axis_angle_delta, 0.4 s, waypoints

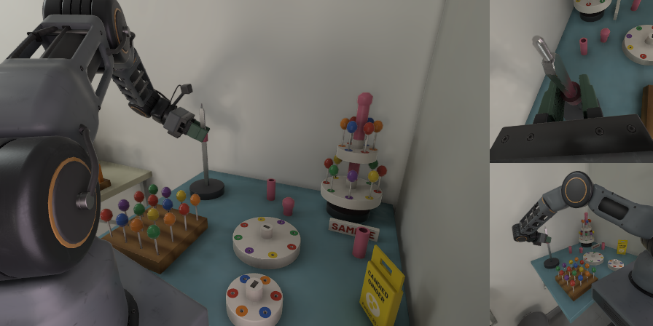R 566 248 197, 44 -75 -50, -86 -51 0, 25. Base. Camera 20 -264 385, 78 52 -36, 55 -84 -1

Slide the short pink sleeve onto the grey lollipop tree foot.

position: 0.0 0.0 -9.8; rotation: 0.78 0.11 0.61 0.1; gripper: 1.7
base: 0.0 0.0 0.0
